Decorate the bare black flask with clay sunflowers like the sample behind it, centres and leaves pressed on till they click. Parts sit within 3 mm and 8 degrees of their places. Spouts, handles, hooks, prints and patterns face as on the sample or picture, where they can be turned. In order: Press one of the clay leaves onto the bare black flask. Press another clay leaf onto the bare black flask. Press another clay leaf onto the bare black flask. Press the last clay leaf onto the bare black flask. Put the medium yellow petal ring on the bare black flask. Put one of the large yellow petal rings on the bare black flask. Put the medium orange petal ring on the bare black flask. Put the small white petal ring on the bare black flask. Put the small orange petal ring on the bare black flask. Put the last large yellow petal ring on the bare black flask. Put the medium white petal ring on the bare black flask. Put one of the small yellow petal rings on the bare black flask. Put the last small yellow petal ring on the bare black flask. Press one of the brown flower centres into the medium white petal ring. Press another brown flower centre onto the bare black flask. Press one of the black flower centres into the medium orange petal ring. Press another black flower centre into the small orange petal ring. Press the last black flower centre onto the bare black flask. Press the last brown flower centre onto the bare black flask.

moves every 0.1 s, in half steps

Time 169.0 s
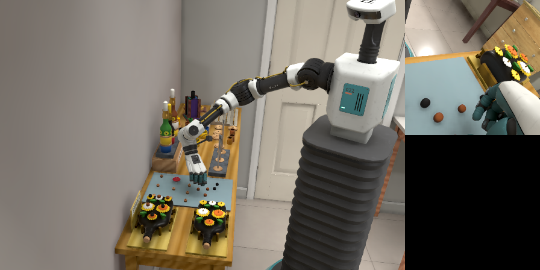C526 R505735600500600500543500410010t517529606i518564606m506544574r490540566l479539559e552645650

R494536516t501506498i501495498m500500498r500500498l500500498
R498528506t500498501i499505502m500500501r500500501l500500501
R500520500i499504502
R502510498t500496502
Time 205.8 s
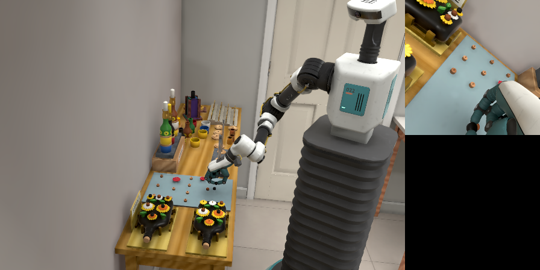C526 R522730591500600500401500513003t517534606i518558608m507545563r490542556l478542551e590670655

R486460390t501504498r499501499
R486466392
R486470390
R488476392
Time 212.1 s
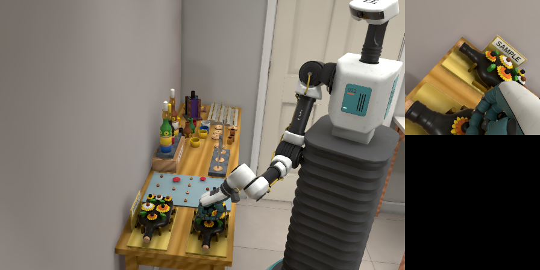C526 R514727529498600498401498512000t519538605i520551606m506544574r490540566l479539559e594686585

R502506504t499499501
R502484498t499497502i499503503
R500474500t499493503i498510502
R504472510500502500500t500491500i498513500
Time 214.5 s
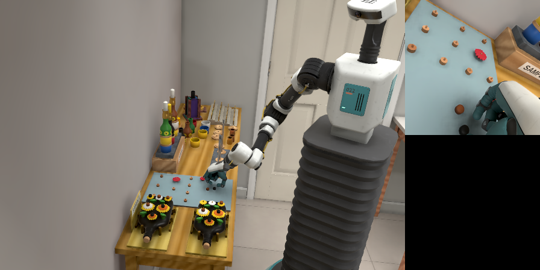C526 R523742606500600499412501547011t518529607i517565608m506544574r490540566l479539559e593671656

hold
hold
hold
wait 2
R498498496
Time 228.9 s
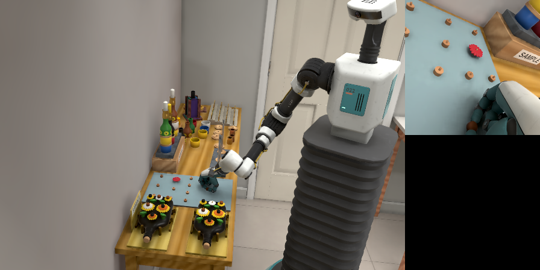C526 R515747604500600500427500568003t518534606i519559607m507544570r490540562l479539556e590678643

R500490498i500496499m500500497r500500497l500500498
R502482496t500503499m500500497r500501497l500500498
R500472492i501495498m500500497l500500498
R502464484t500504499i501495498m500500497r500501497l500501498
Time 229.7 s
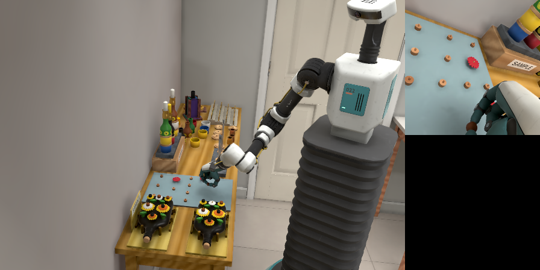C526 R516734596500600500427500568003t518534606i519558608m507545563r490542556l478541551e587679640

R507442416m500500499r499502499l500501499
R508450410
R506460404
R506472406
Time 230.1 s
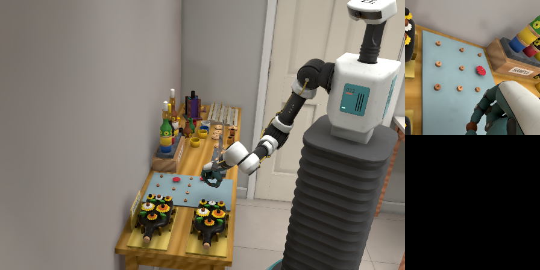C526 R517724579500600500427500568003t518534606i519558608m507545563r490543555l478542550e589686621

R508486412
R507494420
R505502434
R505508448
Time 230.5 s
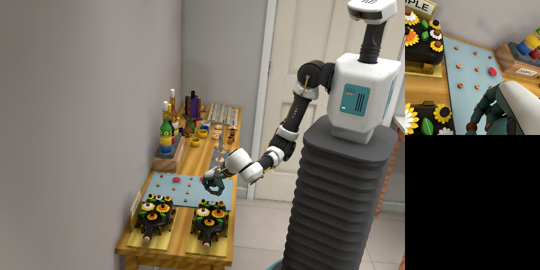C526 R518722563500600501427500568003t518534606i519558608m507545563r490543555l478542550e592688602

R505512466
R502512480
R502512490
R502510496
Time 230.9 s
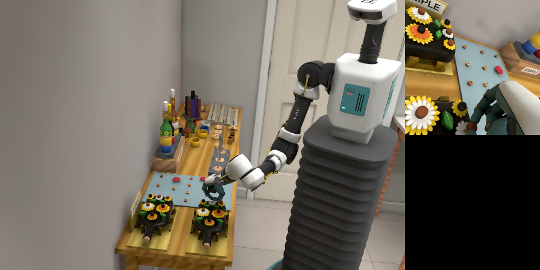C526 R518726558500600500427500568003t518534606i519558608m507545563r490543555l478542550e593688597

R502504500
hold
hold
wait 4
R504498500
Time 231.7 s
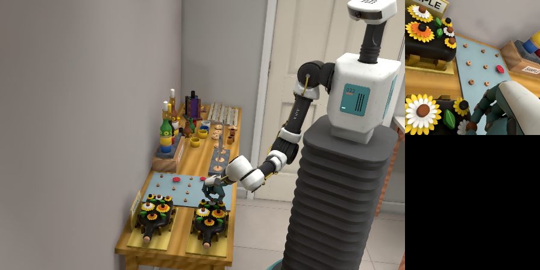C526 R518726558500600500427500568003t518534606i519558608m507545563r490543555l478542550e593688597

hold
hold
R502496500
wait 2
R500498502
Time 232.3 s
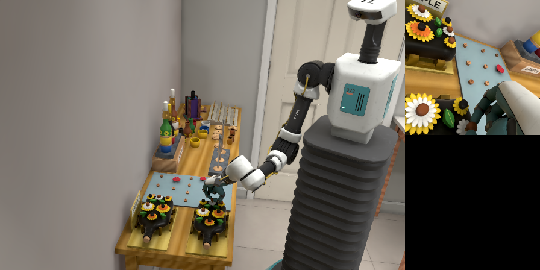C526 R518726558500600500427500568003t518534606i519558608m507545563r490543555l478542550e594688597

R500500502
R502502502
R502504500
R502508500
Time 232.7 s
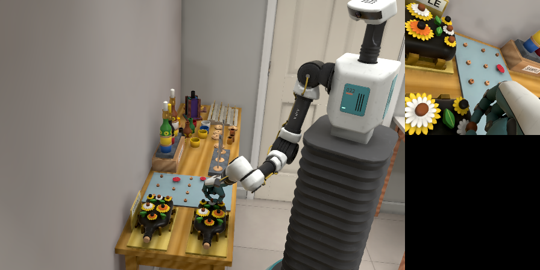C526 R518728558500600500427500568003t518534606i519558608m507545563r490543555l478542550e594688597

R502508498
hold
hold
hold
Rt500502499i500497499
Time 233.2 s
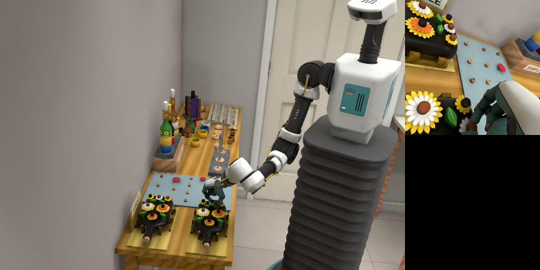C526 R518729558500600500427500568003t518534606i519558608m507545563r490543555l478542550e594688597

Rt500501500i500499500
R502498500t500498500i500502500
Rt500496501i500504499
hold
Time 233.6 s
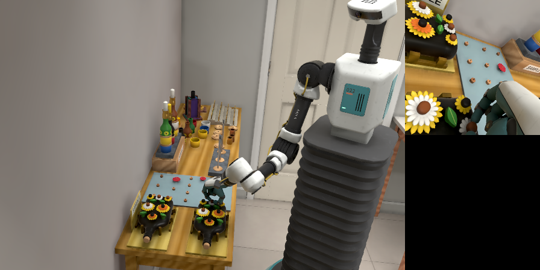C526 R518729558500600500427500568006t518532607i518560608m507545563r490543555l478542550e594688597

Rt500498500i500502500
Rt500500499i500502500m500499505r500498504l501498504
Rm500499506l500499503
R502492500m500500506r500498507l501498506
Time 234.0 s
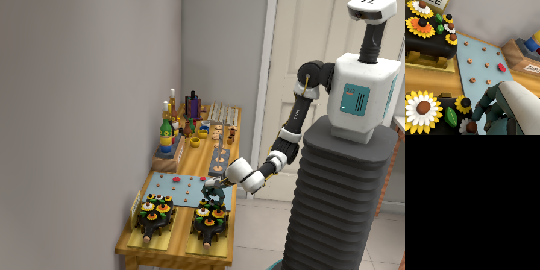C526 R518729558500600500427500568009t518530606i518563607m507544566r490542558l478541553e594688597

R502484500i499500501m500500506l500499502
R502480500t500505500i500496501m499500506r500499506l501499505
R500480498
R500484498i501495500
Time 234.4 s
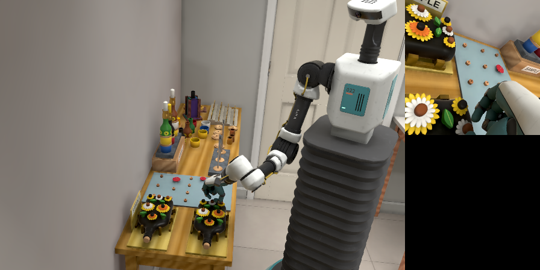C526 R518726558500600500427500568004t518533606i518561608m506544573r490540565l478539558e593688597

Rt500502500i501494500m500500501
R502498500
R502502500t500497500i500495500
R502504500t500498500i500499499
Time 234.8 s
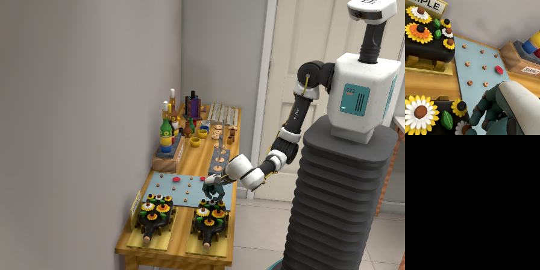C526 R518726558500600500427500568000t518535606i519555608m506543574r490540566l479539559e593688597

R502506500t500503498i500496497m500500499r500500499
R502510500t500504500i500497499m500500501r500500501
R502516500t500504500m500500501
R504520500t500503501m500500501r500500501
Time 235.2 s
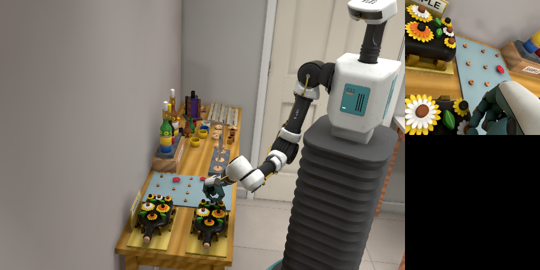C526 R518727558499600500427500568000t517536605i519552606m506543574r490540566l479539559e593688597

R504530500
R504532502
R502532502500500496500
R502530502i499502503
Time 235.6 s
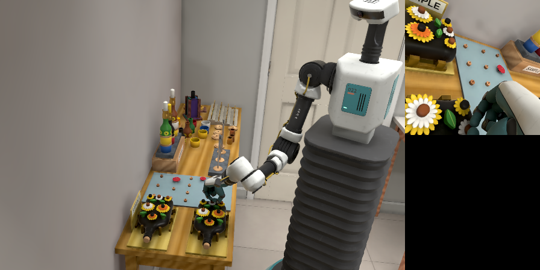C526 R518727558498600499427499568000t517537604i519552605m506543575r490540566l479539559e593688597

Rt500500503i499503503
Rt501503500i500498500m500500498r500500498l500500499
R504526502t502506499i501495499l500500498
R502506502t501503501i500499501l500500499
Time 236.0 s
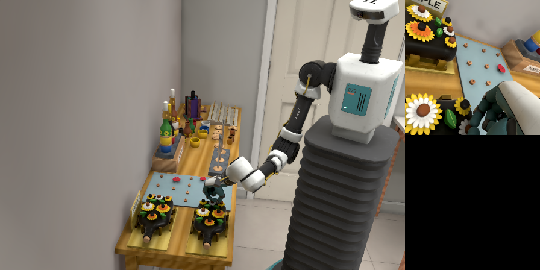C526 R518728558498600499427499568000t517538602i520552603m506543573r490540565l478539558e593688597

R504484502t501496504i499507504m500500501r500500501l501500501
R508474504t499481505i496523504
R514470508t498479503i496524502
R526468518
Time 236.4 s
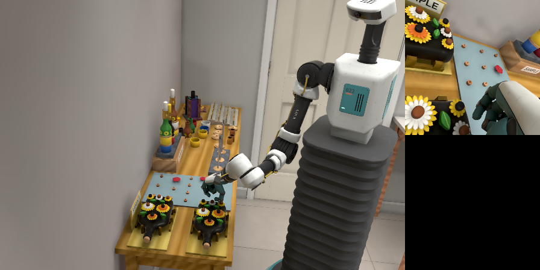C526 R519725559500600500427500568018t517524607i517570608m506543574r490540566l479539559e593689598

R534466529t500498499i500502499
R545464543t499493504i499508507
R553462553t500489513i499517517
R561464561t499478517i499523517
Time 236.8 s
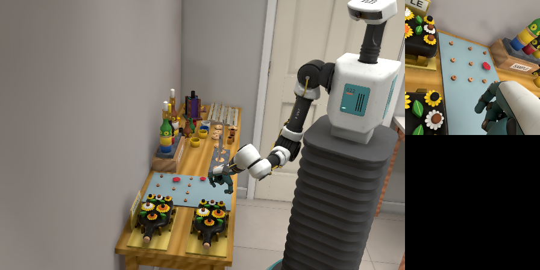C526 R527718567500600499427500568034t516514612i515583617m506543574r490540566l479539559e599690607

R565464563t501479513
R569468565t502486505i501508501
R569474565t499494500
R567482563t498498499
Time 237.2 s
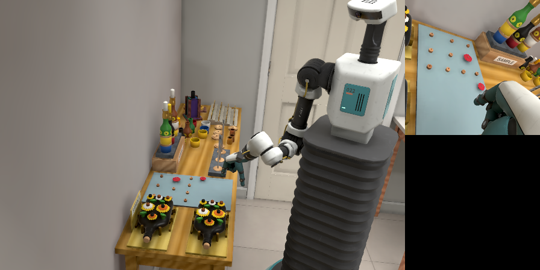C526 R539712579500600499427500568063t517494625i515600626m506543574r490540566l479539559e609689620

R559490555i500501500
R549496545
R537502535t500499500
R526506522
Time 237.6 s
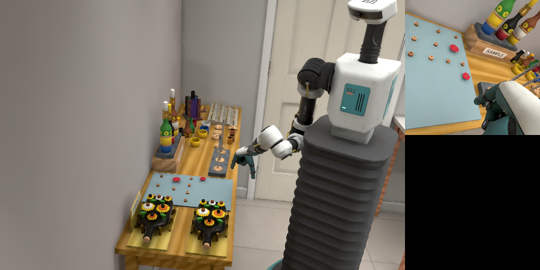C526 R550711590500600499427500568065t515493624i516601625m506543574r490540566l479539559e620686630

R516508512
R508508504
R504508500
hold
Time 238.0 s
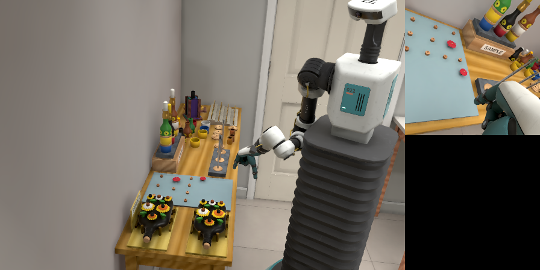C526 R553713593500600499427500568065t515492624i516601625m506543574r490540566l479539559e623685633

hold
R500498496
hold
hold
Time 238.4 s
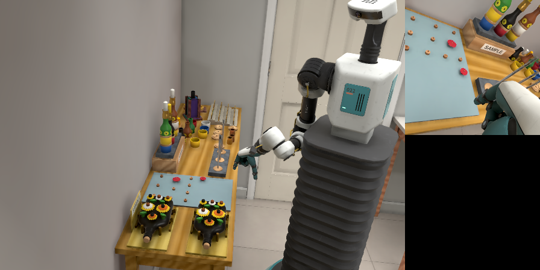C526 R553713592500600500427500568065t515492624i516601625m506543574r490540566l479539559e623685633

hold
hold
R500498496
hold
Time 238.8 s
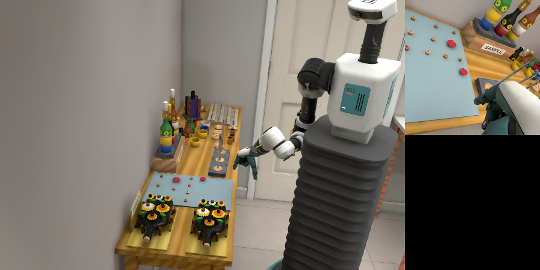C526 R553713592500600500427500568065t515492624i516601625m506543574r490540566l479539559e623685633

R500498496
hold
hold
hold
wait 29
done
